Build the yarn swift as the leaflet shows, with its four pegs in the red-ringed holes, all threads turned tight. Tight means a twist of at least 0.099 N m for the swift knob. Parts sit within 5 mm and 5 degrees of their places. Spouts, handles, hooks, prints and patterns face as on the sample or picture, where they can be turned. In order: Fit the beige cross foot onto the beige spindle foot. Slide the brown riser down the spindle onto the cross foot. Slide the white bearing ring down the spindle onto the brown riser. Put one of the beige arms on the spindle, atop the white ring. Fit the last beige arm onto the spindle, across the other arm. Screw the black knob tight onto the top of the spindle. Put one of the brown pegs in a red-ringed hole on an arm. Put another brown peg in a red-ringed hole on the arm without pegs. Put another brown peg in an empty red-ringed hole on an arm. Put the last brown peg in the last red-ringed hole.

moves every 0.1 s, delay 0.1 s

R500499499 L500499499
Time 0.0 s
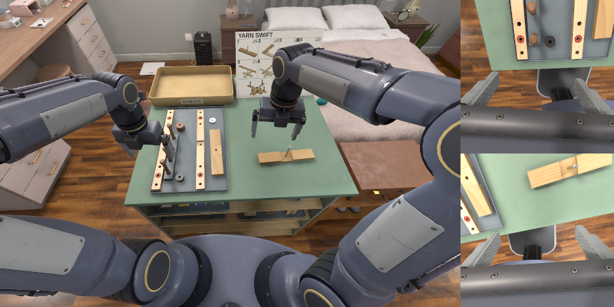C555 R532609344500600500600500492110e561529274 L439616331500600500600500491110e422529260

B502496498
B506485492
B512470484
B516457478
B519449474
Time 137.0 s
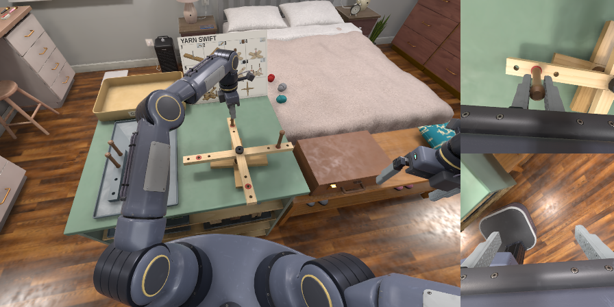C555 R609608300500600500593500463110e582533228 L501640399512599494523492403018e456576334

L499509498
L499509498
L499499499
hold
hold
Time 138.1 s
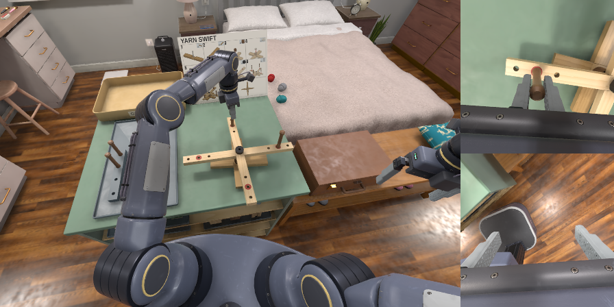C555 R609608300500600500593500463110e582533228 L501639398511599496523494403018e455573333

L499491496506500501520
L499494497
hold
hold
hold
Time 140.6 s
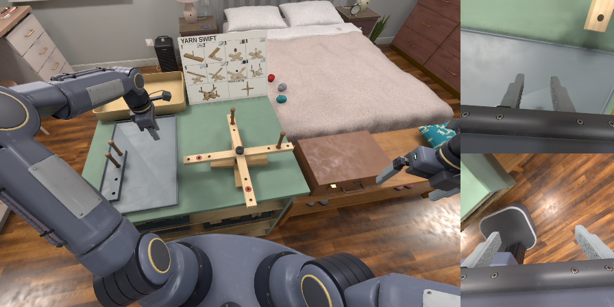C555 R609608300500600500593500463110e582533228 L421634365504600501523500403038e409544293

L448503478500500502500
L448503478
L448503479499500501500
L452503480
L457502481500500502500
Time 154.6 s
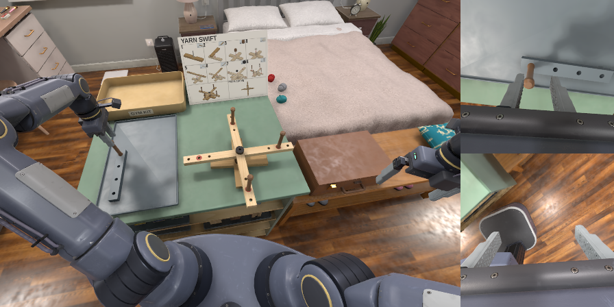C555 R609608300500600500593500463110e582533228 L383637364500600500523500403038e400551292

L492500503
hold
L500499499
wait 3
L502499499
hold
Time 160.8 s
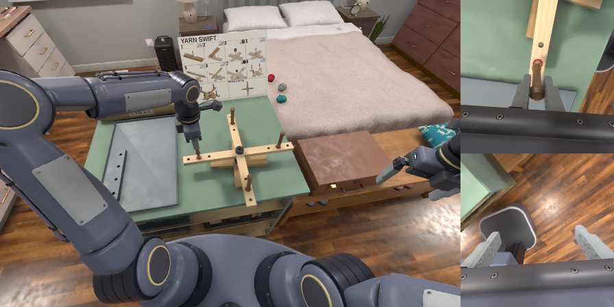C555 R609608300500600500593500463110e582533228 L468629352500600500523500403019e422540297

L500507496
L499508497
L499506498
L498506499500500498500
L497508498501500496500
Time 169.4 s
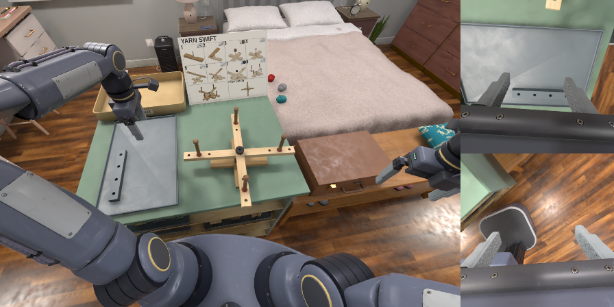C555 R609609300500600500593500463110e582532229 L425614357500600500513500401079e413537282

L501500498
hold
L501499499
hold
hold
hold
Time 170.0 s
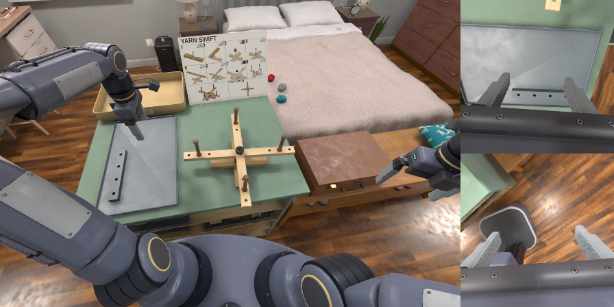C555 R609609300500600500593500463110e582532229 L426614357500600500513500401079e413537282

hold
hold
hold
hold
hold
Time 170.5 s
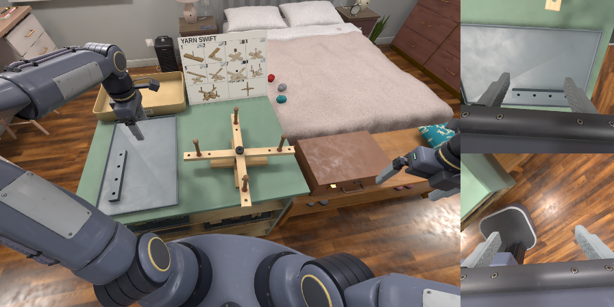C555 R609609300500600500593500463110e582532229 L426614357500600500513500401079e413537282

done
